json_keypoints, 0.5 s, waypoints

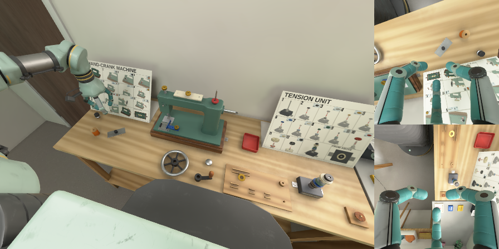R 304 -348 397, 0 0 -100, 86 -51 0, 40, tips 0 -28 133, 24 14 133, -24 14 133. L 466 521 219, 0 0 -100, -24 97 0, 44, tips 0 30 146, 26 -15 147, -26 -15 147. Base. Head 16 51. Camera 98 21 695, 61 17 -77, 27 -96 0
{"right": {"points": [304.2, -347.6, 517.1, 278.5, -332.6, 397.0, 330.2, -363.3, 397.2], "thumb": [0.0, -28.2, 132.5], "index": [24.1, 14.1, 132.6], "middle": [-24.5, 14.0, 132.7]}, "left": {"points": [466.7, 521.5, 339.4, 458.7, 551.8, 219.3, 474.2, 490.0, 219.6], "thumb": [0.0, 30.1, 146.4], "index": [25.5, -15.0, 146.7], "middle": [-25.6, -15.1, 146.6]}, "base": [0.0, 0.0, 0.000], "head": [0.276, 0.883]}

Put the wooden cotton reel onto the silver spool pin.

{"right": {"points": [304.3, -347.2, 517.0, 278.6, -332.1, 397.0, 330.4, -362.9, 397.1], "thumb": [0.0, -28.1, 132.6], "index": [24.3, 13.9, 132.7], "middle": [-24.8, 13.9, 132.1]}, "left": {"points": [431.2, 654.8, 198.8, 415.1, 682.7, 78.8, 447.1, 626.9, 78.7], "thumb": [0.0, 29.7, 147.3], "index": [25.9, -15.2, 146.8], "middle": [-25.9, -15.4, 146.7]}, "base": [0.0, 0.1, 0.000]}
